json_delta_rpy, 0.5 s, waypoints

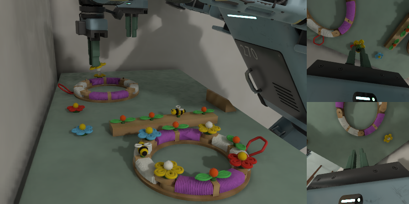R 445 -339 202, 1 0 -100, 87 -49 1, 12. L 569 -87 148, 2 0 -100, -36 93 -1, 15. Base. Camera 510 719 305, -13 -93 -33, -99 14 2

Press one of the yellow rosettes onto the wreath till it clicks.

{"right": {"position": {"x": 0.1, "y": 0.0, "z": 0.0}}, "left": {"position": {"x": 0.0, "y": 0.0, "z": -0.5}, "rotation": {"roll": 0.1, "pitch": 0.0, "yaw": -0.1}, "grip": 0.09}, "base": {"forward": -7.4, "left": 19.8, "turn_left": 0.0}}
